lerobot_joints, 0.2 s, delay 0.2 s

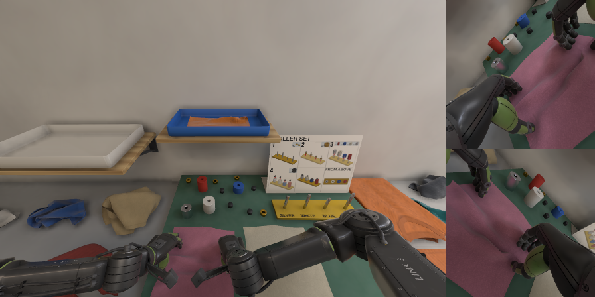R joints 67 24 -105 124 -159 85 -84, 358 -9 15, 1 0 -100, 98 21 1, 32, tips 15 23 124, 21 71 125, 4 70 125, -13 71 122, -28 72 109. L joints 60 62 -99 134 16 -61 77, 363 176 16, 2 0 -100, -96 27 -2, 74, tips 15 -3 125, 21 -92 126, 4 -92 125, -12 -92 121, -28 -94 107. Torso joints 469. Base. Head 0 32. Camera 111 1 612, 85 0 -52, 0 -100 0
{"right_j1.pos": 67.3, "right_j2.pos": 24.0, "right_j3.pos": -105.1, "right_j4.pos": 123.6, "right_j5.pos": -158.6, "right_j6.pos": 85.3, "right_j7.pos": -83.7, "right_grip.pos": 33, "right_thumb_x.pos": 15.0, "right_thumb_y.pos": 23.2, "right_thumb_z.pos": 124.3, "right_index_x.pos": 20.9, "right_index_y.pos": 70.7, "right_index_z.pos": 125.4, "right_middle_x.pos": 4.3, "right_middle_y.pos": 69.9, "right_middle_z.pos": 125.1, "right_ring_x.pos": -12.7, "right_ring_y.pos": 71.1, "right_ring_z.pos": 121.8, "right_little_x.pos": -27.7, "right_little_y.pos": 72.4, "right_little_z.pos": 109.2, "left_j1.pos": 60.5, "left_j2.pos": 61.8, "left_j3.pos": -99.1, "left_j4.pos": 133.6, "left_j5.pos": 16.0, "left_j6.pos": -61.5, "left_j7.pos": 76.6, "left_grip.pos": 77, "left_thumb_x.pos": 14.7, "left_thumb_y.pos": -2.6, "left_thumb_z.pos": 125.0, "left_index_x.pos": 20.9, "left_index_y.pos": -91.9, "left_index_z.pos": 125.6, "left_middle_x.pos": 3.7, "left_middle_y.pos": -92.1, "left_middle_z.pos": 125.5, "left_ring_x.pos": -12.4, "left_ring_y.pos": -92.4, "left_ring_z.pos": 121.5, "left_little_x.pos": -27.6, "left_little_y.pos": -93.9, "left_little_z.pos": 107.3, "t1.pos": 469.2, "forward.pos": 0.0, "left.pos": 0.0, "turn_left.pos": 0.0, "pan.pos": 0.1, "tilt.pos": 31.5}

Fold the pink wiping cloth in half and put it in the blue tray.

{"right_j1.pos": 67.1, "right_j2.pos": 24.0, "right_j3.pos": -105.4, "right_j4.pos": 123.4, "right_j5.pos": -159.0, "right_j6.pos": 85.2, "right_j7.pos": -83.7, "right_grip.pos": 36, "right_thumb_x.pos": 14.2, "right_thumb_y.pos": 20.7, "right_thumb_z.pos": 124.5, "right_index_x.pos": 20.8, "right_index_y.pos": 70.1, "right_index_z.pos": 125.5, "right_middle_x.pos": 4.4, "right_middle_y.pos": 70.0, "right_middle_z.pos": 125.1, "right_ring_x.pos": -12.6, "right_ring_y.pos": 70.8, "right_ring_z.pos": 121.8, "right_little_x.pos": -27.7, "right_little_y.pos": 72.6, "right_little_z.pos": 109.2, "left_j1.pos": 60.2, "left_j2.pos": 61.8, "left_j3.pos": -99.2, "left_j4.pos": 133.5, "left_j5.pos": 15.6, "left_j6.pos": -61.3, "left_j7.pos": 76.8, "left_grip.pos": 53, "left_thumb_x.pos": 15.7, "left_thumb_y.pos": -19.3, "left_thumb_z.pos": 124.4, "left_index_x.pos": 20.9, "left_index_y.pos": -82.4, "left_index_z.pos": 125.6, "left_middle_x.pos": 3.7, "left_middle_y.pos": -86.0, "left_middle_z.pos": 124.5, "left_ring_x.pos": -12.4, "left_ring_y.pos": -86.3, "left_ring_z.pos": 121.5, "left_little_x.pos": -27.7, "left_little_y.pos": -87.3, "left_little_z.pos": 108.9, "t1.pos": 469.0, "forward.pos": 0.0, "left.pos": 0.0, "turn_left.pos": 0.0, "pan.pos": 0.3, "tilt.pos": 31.6}
